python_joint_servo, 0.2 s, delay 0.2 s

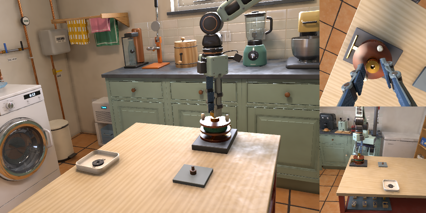R joints -2 37 15 85 -10 60 -36, 577 117 124, 1 1 -100, -82 57 0, 39. Torso joints 327. Base. Camera 119 920 431, 63 -72 -30, -77 -63 -9
arm.servo_j([-0.026, 0.641, 0.268, 1.480, -0.179, 1.039, -0.633])
arm.gripper.move(0.039)
torso.move(0.327)
base.move(0.000, 0.000, 0.000)

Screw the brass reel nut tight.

arm.servo_j([0.107, 0.670, 0.470, 1.485, -0.320, 1.054, -1.437])
